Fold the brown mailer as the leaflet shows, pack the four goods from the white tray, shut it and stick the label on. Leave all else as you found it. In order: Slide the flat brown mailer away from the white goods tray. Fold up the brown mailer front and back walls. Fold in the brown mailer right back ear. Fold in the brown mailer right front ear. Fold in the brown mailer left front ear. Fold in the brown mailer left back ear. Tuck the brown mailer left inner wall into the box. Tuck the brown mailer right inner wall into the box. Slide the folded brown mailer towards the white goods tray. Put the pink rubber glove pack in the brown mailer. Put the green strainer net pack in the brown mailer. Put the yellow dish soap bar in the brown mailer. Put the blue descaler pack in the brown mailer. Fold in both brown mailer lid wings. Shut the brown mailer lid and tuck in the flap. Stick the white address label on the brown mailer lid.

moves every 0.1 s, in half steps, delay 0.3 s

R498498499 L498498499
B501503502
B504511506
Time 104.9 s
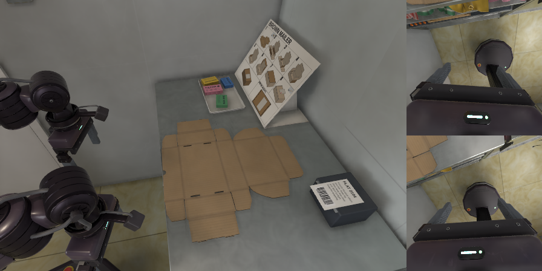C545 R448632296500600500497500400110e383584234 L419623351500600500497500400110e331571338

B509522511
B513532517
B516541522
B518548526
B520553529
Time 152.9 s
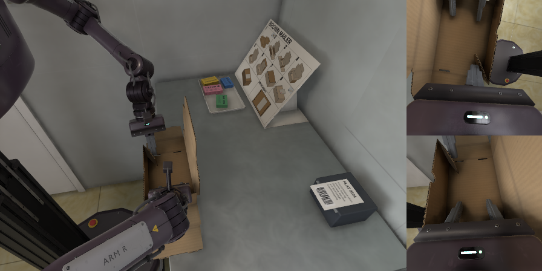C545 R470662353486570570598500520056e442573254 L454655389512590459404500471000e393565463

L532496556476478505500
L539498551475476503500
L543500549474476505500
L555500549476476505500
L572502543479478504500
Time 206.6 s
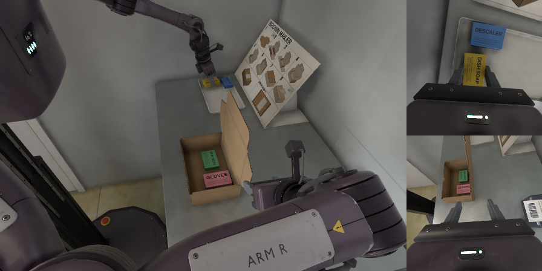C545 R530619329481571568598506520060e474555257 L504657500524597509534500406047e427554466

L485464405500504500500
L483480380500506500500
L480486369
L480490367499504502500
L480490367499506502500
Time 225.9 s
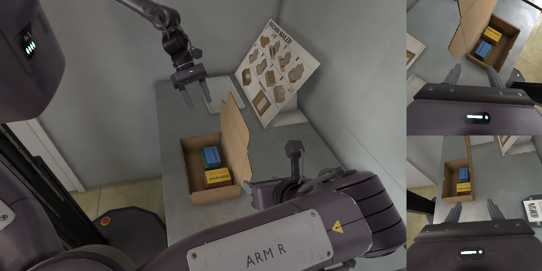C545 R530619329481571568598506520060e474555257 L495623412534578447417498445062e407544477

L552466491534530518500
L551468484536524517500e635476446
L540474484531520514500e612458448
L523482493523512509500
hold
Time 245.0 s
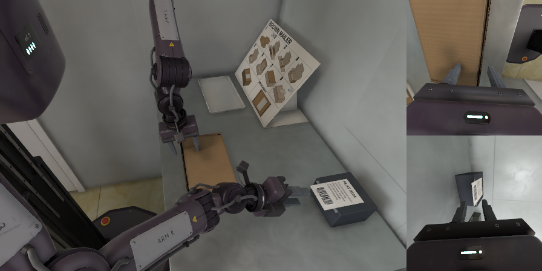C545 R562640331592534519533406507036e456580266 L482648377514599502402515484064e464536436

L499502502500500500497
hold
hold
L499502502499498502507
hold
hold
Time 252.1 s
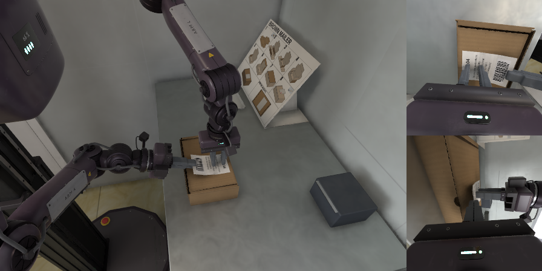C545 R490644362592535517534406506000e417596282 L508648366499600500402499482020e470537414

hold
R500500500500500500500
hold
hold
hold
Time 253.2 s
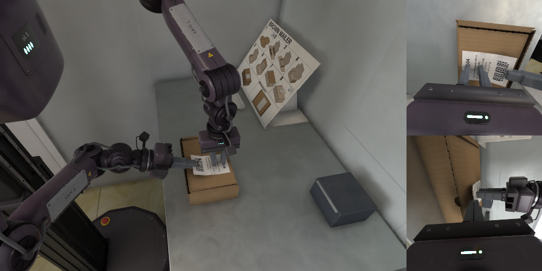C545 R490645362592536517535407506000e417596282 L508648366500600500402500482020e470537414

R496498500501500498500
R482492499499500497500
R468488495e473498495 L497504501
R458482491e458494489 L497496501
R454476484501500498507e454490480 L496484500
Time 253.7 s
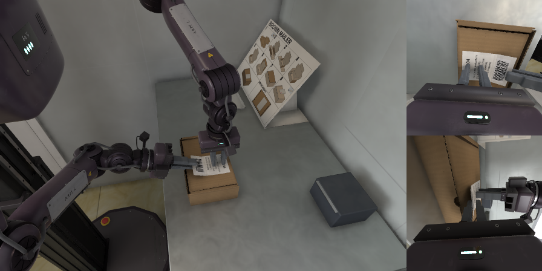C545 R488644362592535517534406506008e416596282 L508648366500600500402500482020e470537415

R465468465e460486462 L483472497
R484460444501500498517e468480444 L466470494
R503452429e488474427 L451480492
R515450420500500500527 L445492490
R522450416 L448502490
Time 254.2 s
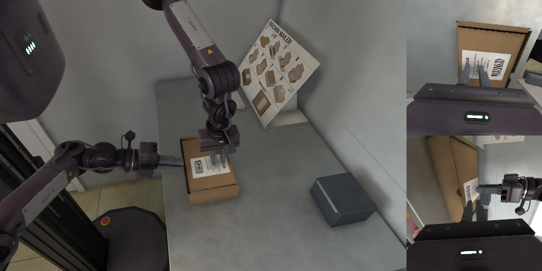C545 R480636355592534517534406506008e405592273 L504644365500600500402500482020e470534418

R522450416498500499511 L457512493
R520448416 L476524497
R518450422501500498505 L490532501
R514460438 L496524500
R509472458 L497512501
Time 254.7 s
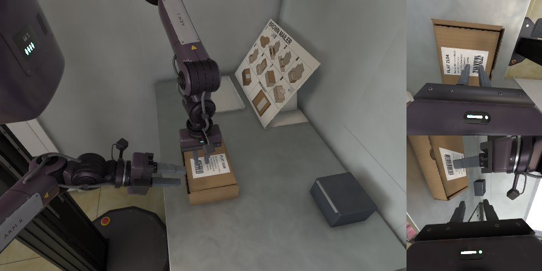C545 R485622332592535517534406507045e408581250 L493645363500600500402500482020e469536421

R503486479
R500496496 L498506503
hold
hold
hold
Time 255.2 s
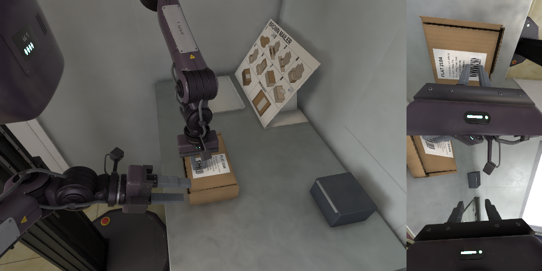C545 R488616321592534518534406506050e412572240 L493648363500600500402500482020e469538420

hold
R499500502
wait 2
L498502503
L498486503
L497466505500500500505
L495444516e502460524
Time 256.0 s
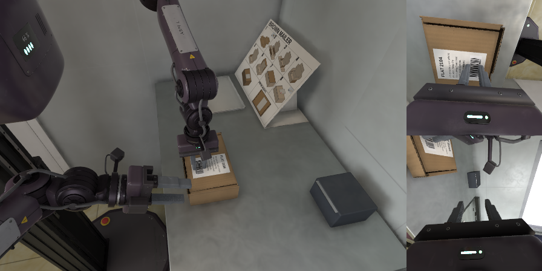C545 R488617321592534517533406506050e412572240 L493648363500600500402500482020e469538420

R496498502 L490436532500500500514
L487444553
L486458571499500502525
L485462580
L483464583500500500510
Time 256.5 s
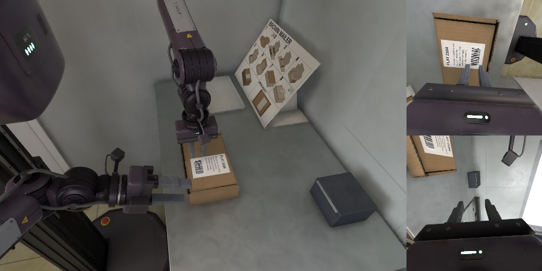C545 R488616321592534517533406506050e412572240 L491634372500600500402500482039e468529429

L483464583e464466567
L482466578502500501505e461468561
L486472562e467476548
L489482545e474484536
Re505502503 L495488525
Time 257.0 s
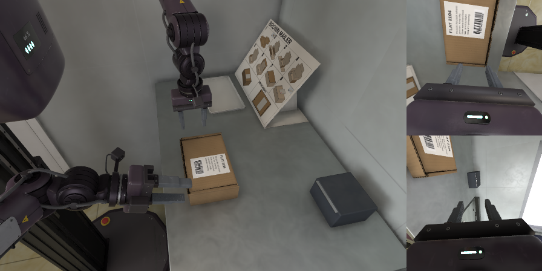C545 R488617322592534517533406506050e412572241 L487625393500600500402500482060e458520449

L496498507500500500500
hold
hold
L498498499
hold
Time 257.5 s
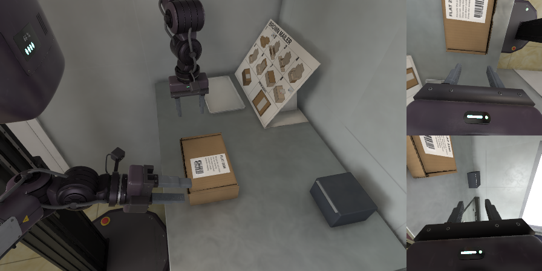C545 R488616322592534517533406506050e412572240 L486623398500600500402500482060e454519454

hold
hold
hold
hold
hold
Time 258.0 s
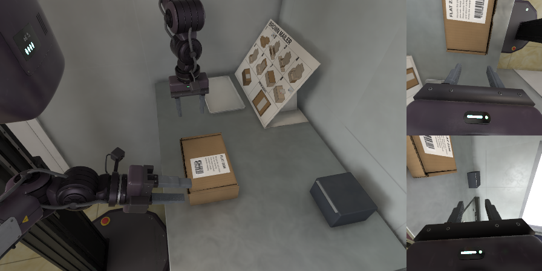C545 R488616322592534517533406506050e412572240 L486623398500600500402500482060e454519454

hold
hold
hold
hold
hold
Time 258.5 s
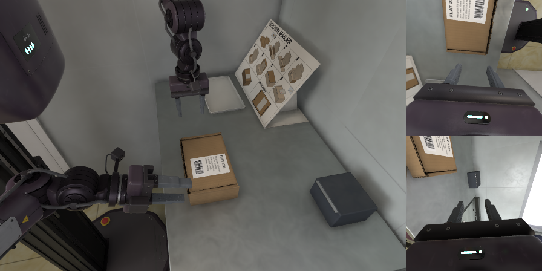C545 R488616322592534517533406506050e412572240 L486623397500600500402500482060e454519454

done
